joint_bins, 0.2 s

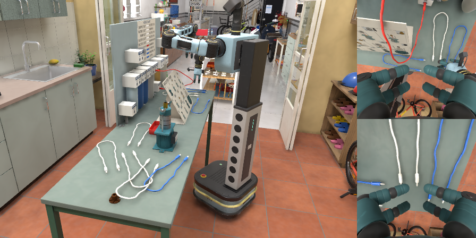R joints 98 27 -126 101 90 -55 124, 445 -99 96, 4 3 -100, 63 -78 0, 22, tips 19 -19 109, 19 20 109, -19 20 109, -19 -19 109. L joints 98 35 -81 116 100 -101 -148, 382 82 334, 4 3 -100, 63 -78 0, 22, tips 19 19 109, 19 -20 109, -19 -19 109, -19 19 109. Torso joints 792. Base. Camera -953 1618 722, 62 -67 -40, -72 -69 3

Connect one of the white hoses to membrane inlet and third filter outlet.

117 120 128 112 126 132 124 51 128 128 128 128 128 128 128 128 128 128 128 128 128 128 128 128 128 128 128 51 128 128 128 128 128 128 128 128 128 128 128 128 128 128 128 128
